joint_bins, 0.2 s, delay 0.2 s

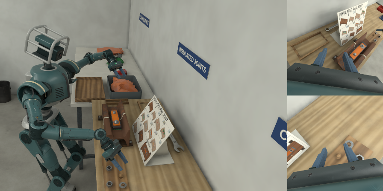R joints 81 54 -91 83 -131 50 57, 658 -371 100, 69 -14 -71, -20 -98 -1, 52. L joints 72 88 -43 125 -85 66 15, 440 309 320, 67 -32 -66, -43 -90 1, 50. Torso joints 394. Base. Camera 890 -1323 1018, -15 88 -45, 97 21 9

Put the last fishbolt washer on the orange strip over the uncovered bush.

124 124 128 114 127 124 128 121 128 128 128 128 128 128 128 115 128 128 128 128
